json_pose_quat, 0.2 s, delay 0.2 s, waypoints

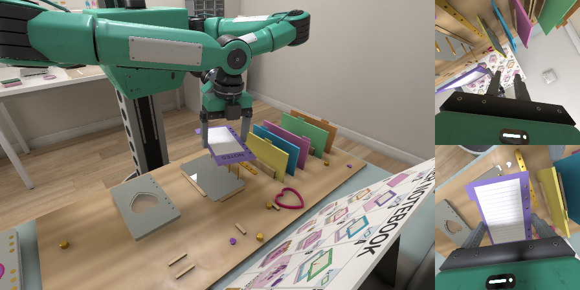R 604 -29 134, -2 -5 -100, 30 95 -5, 96. L 533 83 176, 91 5 -41, 23 76 61, 28. Base. Camera 996 -348 449, -67 50 -55, 60 80 0
{"right": {"position": [0.604, -0.029, 0.134], "rotation": [0.007, -0.154, -0.988, 0.025], "gripper": 0.096}, "left": {"position": [0.533, 0.083, 0.176], "rotation": [0.502, 0.277, 0.792, 0.207], "gripper": 0.028}, "base": [0.000, 0.000, 0.000]}

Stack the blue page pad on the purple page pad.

{"right": {"position": [0.578, -0.051, 0.091], "rotation": [0.000, -0.007, -1.000, 0.000], "gripper": 0.086}, "left": {"position": [0.531, 0.110, 0.157], "rotation": [0.433, 0.086, 0.895, 0.071]}, "base": [0.000, 0.000, 0.001]}
